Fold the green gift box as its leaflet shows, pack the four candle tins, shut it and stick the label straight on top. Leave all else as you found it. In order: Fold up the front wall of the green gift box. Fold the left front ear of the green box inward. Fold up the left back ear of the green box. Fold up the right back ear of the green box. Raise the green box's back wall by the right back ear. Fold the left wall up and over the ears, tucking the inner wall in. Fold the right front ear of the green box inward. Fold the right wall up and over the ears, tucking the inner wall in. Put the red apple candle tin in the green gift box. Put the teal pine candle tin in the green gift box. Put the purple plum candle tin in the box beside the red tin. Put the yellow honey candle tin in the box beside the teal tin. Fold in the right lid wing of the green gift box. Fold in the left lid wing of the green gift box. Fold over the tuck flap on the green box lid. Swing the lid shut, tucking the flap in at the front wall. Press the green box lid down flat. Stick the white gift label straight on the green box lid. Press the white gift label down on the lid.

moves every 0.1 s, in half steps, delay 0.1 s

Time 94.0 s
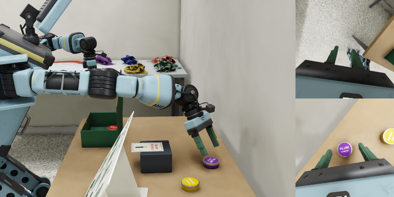C516 R556629526541586469439500421084e461566521 L423609707507600502530500405040e353556744

R503502500
R504502502
hold
hold
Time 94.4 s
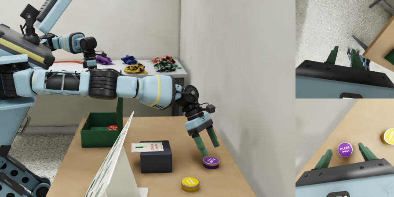C516 R557630526541586469439500421084e461567521 L423609707507600502530500405040e353556744

hold
R500526500499500498497
R499552498
R500564500
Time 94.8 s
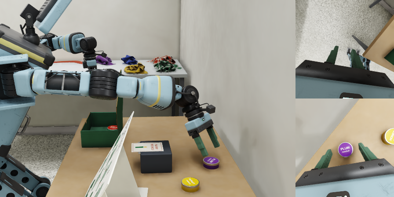C516 R557632526541586469439500421081e462568522 L423609707507600502530500405040e353556744

R500556500
R498536501
hold
hold
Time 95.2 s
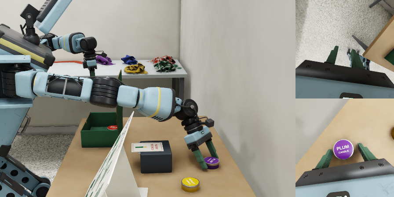C516 R556643526541586469439500420081e462575524 L423609707507600502530500405040e353556744

R500500500500500500460
R500500500500500500460
R500500500500500500460
R499500498500500500460
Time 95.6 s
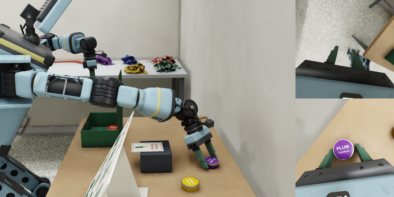C516 R556643526541586469439500420060e462575524 L423609707507600502530500405040e353556744

R500500500500500500490
R500500500500500500490
R500500500500500500490
R500498500
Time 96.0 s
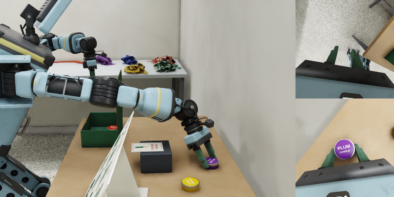C516 R556643526541586469439500420058e462575524 L423609707507600502530500405040e353556744

R500492500
R500466500
R500446500
R500458500
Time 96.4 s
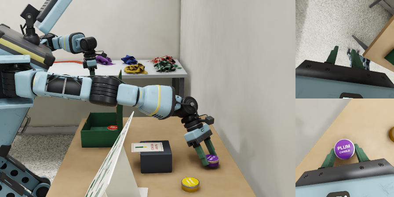C516 R557638526541585469439500421058e462573523 L423609707507600502530500405040e353556744

R500486500
hold
R502500499
hold
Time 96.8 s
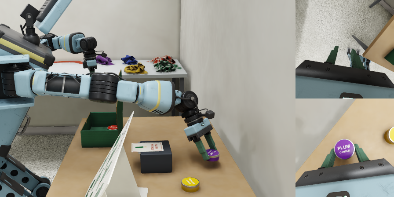C516 R557635526541586469439500420058e461570521 L423609707507600502530500405040e353556744

R494496502500498503500e499488498
R460480504500494513500e491462466
R421458507499488524500
R401448507499486531500
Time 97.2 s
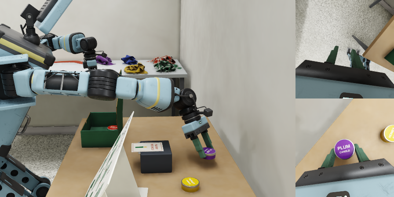C516 R551632526537588470442496419058e461566519 L423609707507600502530500405040e352556744

R397448508501484533500
R396452511499482531500
R393454511500480528500e466466445
R392458512501480527500e462470446
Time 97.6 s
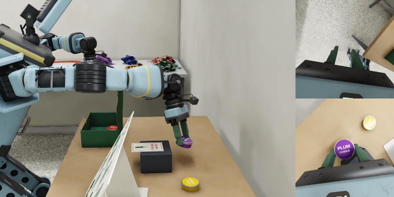C516 R531623528522593472453485413058e454557504 L423609707507600502530500405040e352556744

R390464513503478526500e459480446
R390470513503476523500e462492449
R389474514505474522500e460498450
R390474516506474521500e461500454
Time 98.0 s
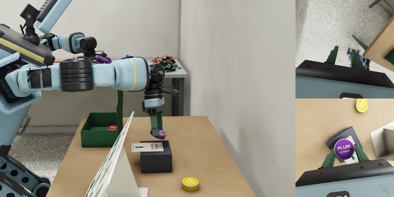C516 R505614530508597476474479406058e445552492 L423609707507600502530500405040e352556744

R388478517506474518500e462502459
R390480519506472518500e462502461
R389482521505472516500e467506468
R390482529504474515500e474502477
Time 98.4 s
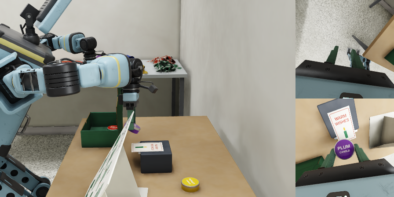C516 R481610534500598482497482402058e437552482 L423609707507600502530500405040e353556744

R395480538503476513500
R406484552502480512500
R417486566497486510500
R439490584492494503500
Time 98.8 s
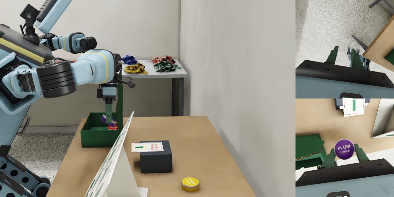C516 R459606543495598482514483402058e434552480 L423609706507600502530500405040e353556744

R463494598490502497500e567448595
R478500607493506491500e566446609
R483508608496508485500e558458612
R483518608504508482500e547470611
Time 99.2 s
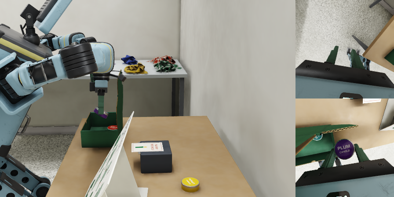C516 R451606564499597476512476404058e447542498 L423609707507600502530500405040e353556744

R483524608508508478500
R481530607514506476500
R478536607520504474500
R477540605523504471500
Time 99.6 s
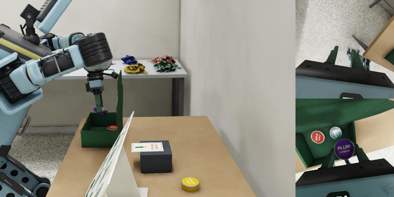C516 R447612587514597482503481402058e456537522 L423609707507600502530500405040e353556744

R476544601525504470500e512500608
R478556589523504474500
R484572569518502481500
R490590542511500488500
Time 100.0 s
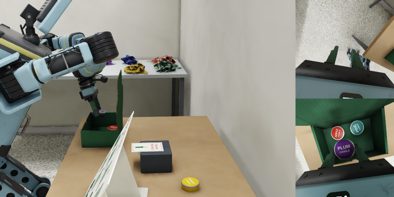C516 R443623607533594496498496400058e459539545 L423609707507600502530500405040e353556744

R497596515505500496508
R500580503e510550523
R500554500502500499512
R500526500
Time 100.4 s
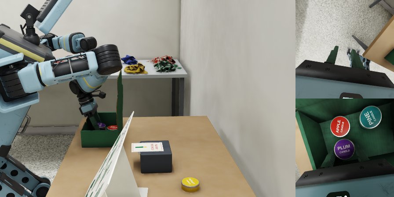C516 R442641610536593499497500400065e461551555 L423609706507600502530500405040e353556744

hold
hold
R500500500
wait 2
R499498498
hold
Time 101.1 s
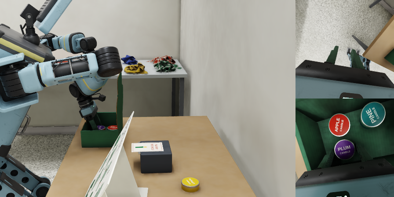C516 R442643610536593499497500400070e462553557 L423609707507600502530500405040e353556744

hold
hold
R500456500
R502412496498500504504
R503400475493504511500e489432445
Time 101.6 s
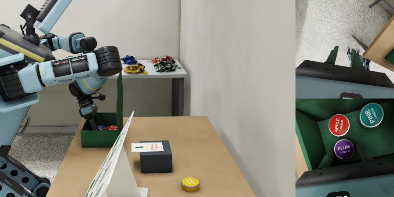C516 R442639610536593499497500400070e461551555 L423609707507600502530500405040e353556744

R507410451488510520508e487442429
R509418437484514525500e487454416
R510422429484516528504
R507430423488516530500
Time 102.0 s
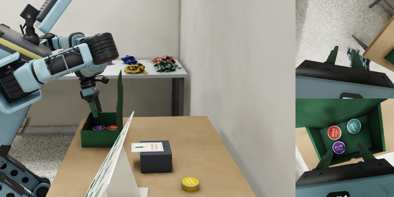C516 R443619601524597490492492401079e459538540 L423609707507600502530500405040e352556744

R505438417494514531500
R502450409500516528500
R501460405507516528500
R500474403511518524500e447532366
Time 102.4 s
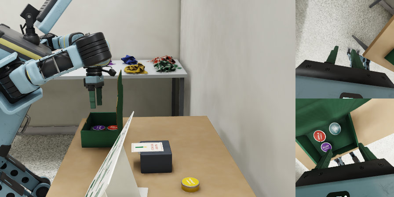C516 R444605583500599484483485403083e454537516 L423609707507600502530500405040e352556744

R503484401513518520500e435538373
R510496400508520514500
R520508400499524506500
R534520404490526497500
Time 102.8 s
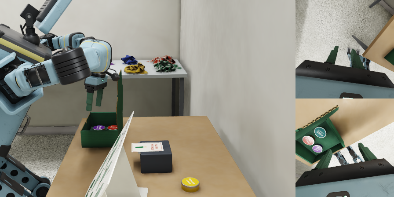C516 R445601562484599495472490405083e441546488 L423609706507600502530500405040e352556744

R546526410483526491500
R559526417480528488500
R573522424480530488500e484510487
R585518433481530489500
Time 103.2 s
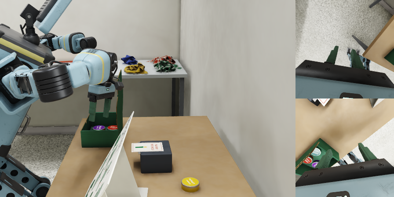C516 R454605542486598489453484413083e431555477 L423609707507600502530500405040e352556744

R591512441483530491500
R595510445483530491500
R597508448485530491500
R597508448485530491500
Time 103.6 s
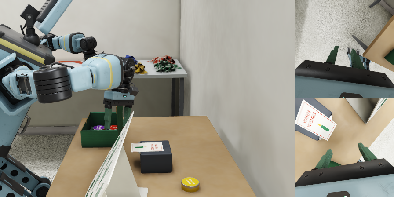C516 R473608528489597480434478429083e432555478 L423609707507600502530500405040e353557744

R597512448486530488500
R597518448484530487500e535492534
R593522447486532486500e532490534
R589528445485532484500
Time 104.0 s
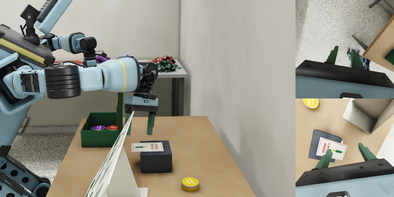C516 R493611517489596474418476448083e438554483 L423609707507600502530500405040e353557744

R586532444485530481500
R582536445485528481500
R579538445485528481500
R576540445484528480500
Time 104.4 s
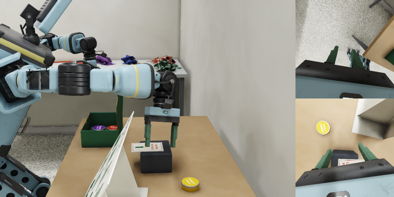C516 R511618505493594467406483470083e445555491 L423609707507600502530500405040e353556744

R573542444485528478500
R570542447485528478500e540528557
R567538449485526481500
R545522470489516486500
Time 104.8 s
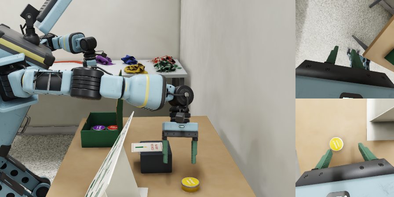C516 R524625494497592460401492490083e453561501 L423609707507600502530500405040e353557744

R519508492
hold
hold
hold
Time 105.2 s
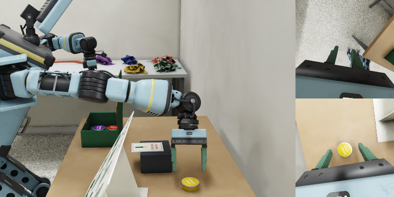C516 R531629488499589455400500501083e456565507 L423609707507600502530500405040e353557744

hold
hold
R504500502
hold
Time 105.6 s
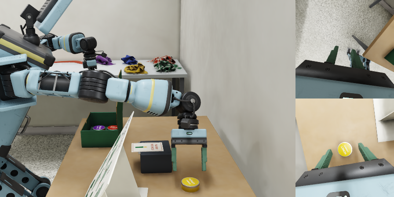C516 R532629488500589454400500500083e456565507 L423609707507600502530500405040e353557744

R501502502
hold
hold
R500526500
R500552500500498500497
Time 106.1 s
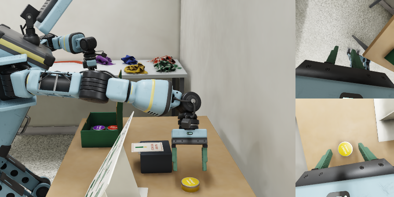C516 R532630489500589454400500500083e457565508 L423609707507600502530500405040e353557744

R500564500500496500500
R500558500500496500500
R498536501
hold
